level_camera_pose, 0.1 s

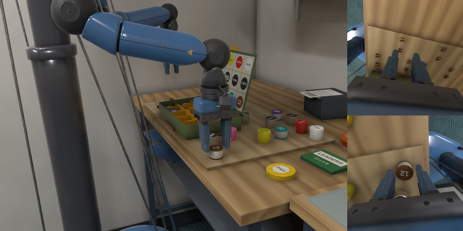R 85 331 768, 0 100 0, -95 0 -32, 46. L -22 240 1340, 0 100 0, 93 0 36, 29. Base. Camera 376, -2 31 95, 100 6 0
R521583442500600500405500468046 L494560585500600500593500536029 B500500500

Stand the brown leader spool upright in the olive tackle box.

R521583442500600500405500468006
